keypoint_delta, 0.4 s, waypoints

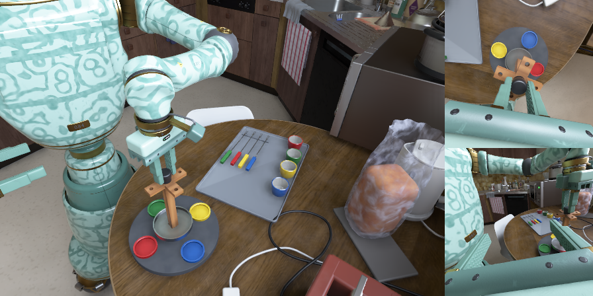R -390 386 420, 72 7 69, 69 -11 -71, 110. L -119 422 421, 1 100 0, -59 0 -81, 27. Base. Camera 648, 1 64 77, 100 -1 0

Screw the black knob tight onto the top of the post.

R499500500501499501501499501 L500499499485499531513499467
